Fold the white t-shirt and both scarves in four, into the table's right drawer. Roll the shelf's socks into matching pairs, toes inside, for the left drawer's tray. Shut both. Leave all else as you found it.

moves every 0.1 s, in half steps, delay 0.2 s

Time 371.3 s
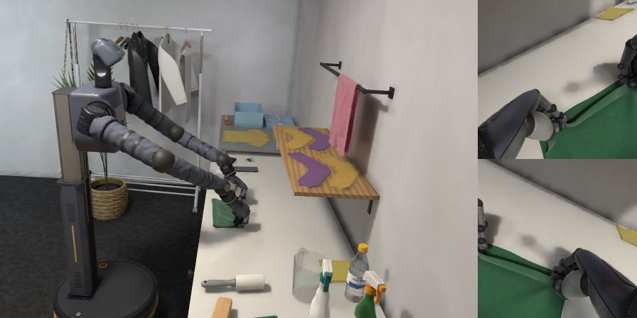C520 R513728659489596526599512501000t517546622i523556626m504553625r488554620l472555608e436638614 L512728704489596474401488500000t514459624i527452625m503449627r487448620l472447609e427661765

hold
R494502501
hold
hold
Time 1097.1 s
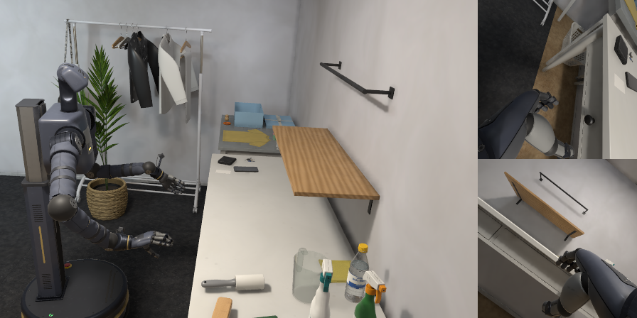C520 R433743619574566511565425511077t515501624i521593625m504593625r487593622l473594608e354668569 L432742778594529481507431428086t515504624i521402626m504403626r488402622l473404606e309723768

R472478515499494506500 L474486497
R483486510500496504500i500503500m500504500 L484492500
hold
hold
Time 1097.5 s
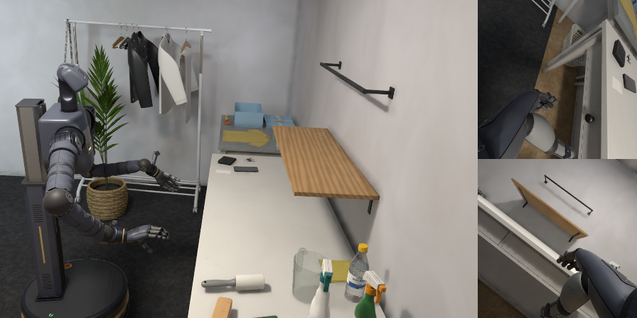C520 R427738621570570514568428514090t515494624i521600625m504599625r487599622l472599605e352662567 L427738778594529481507431428090t515506624i521401626m504401626r488401621l472400605e304722768

Rl500499501
hold
Rl499500500
Rl500501500
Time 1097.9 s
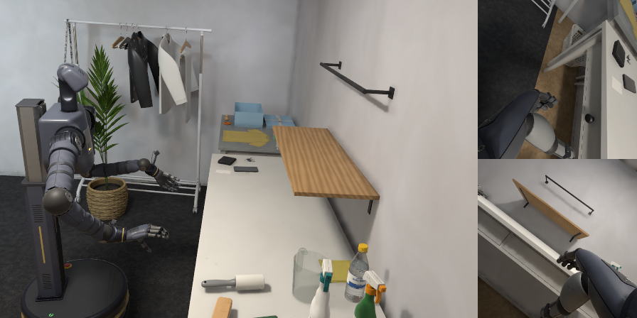C520 R427738621570570514568428514090t515494624i521599625m504599625r487599622l472599605e352662567 L427738778594529481507431428090t515506624i521401626m504401626r488401621l472400605e304722768

hold
hold
hold
hold
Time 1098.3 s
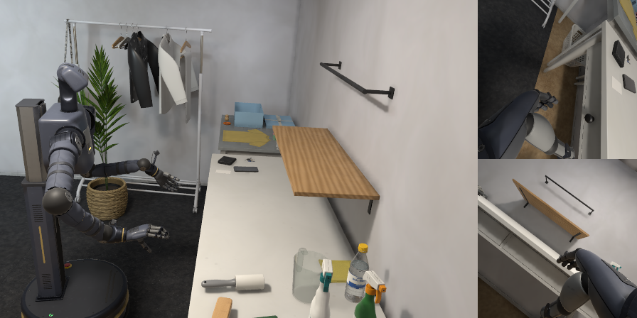C520 R427738621570570514568428514090t515494624i521599625m504599625r487599622l472600605e352662567 L427738778594529481507431428090t515506624i521401626m504401626r488401621l472400605e304722768

hold
hold
hold
hold
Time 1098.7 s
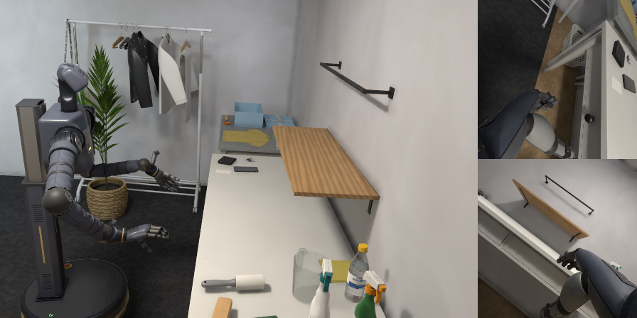C520 R427738621570570514568428514090t515494624i521599625m504599625r487599622l472600605e352662567 L427738778594529481507431428090t515506624i521401626m504401626r488401621l472400605e304722768

hold
hold
hold
hold
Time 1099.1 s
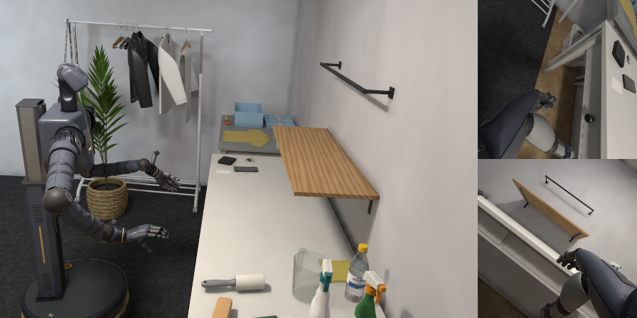C520 R427738621570570514568428514090t515494624i521599625m504599625r487599622l472600605e352662567 L427738778594529481507431428090t515506624i521401626m504401626r488401621l472400605e304722768

done
